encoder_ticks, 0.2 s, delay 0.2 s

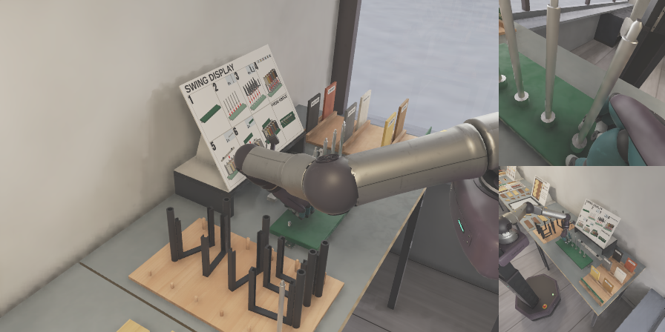R joints -20 102 -71 70 55 84 151, 456 -225 24, -4 -39 -92, -99 11 0, 21, tips 15 21 125, 15 72 126, 7 43 74, -10 40 66, -21 39 59. Torso joints 830. Base. Camera 393 773 773, 17 -83 -53, -98 -21 1
1823,3212,1240,2840,2670,3005,3769,21,15,21,125,15,72,126,7,43,74,-10,40,66,-21,39,59,830,0,0,2048

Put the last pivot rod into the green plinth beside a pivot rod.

1797,3140,1194,2910,2631,3044,3710,22,15,21,124,15,72,126,7,43,73,-10,40,65,-21,39,58,831,0,0,2048
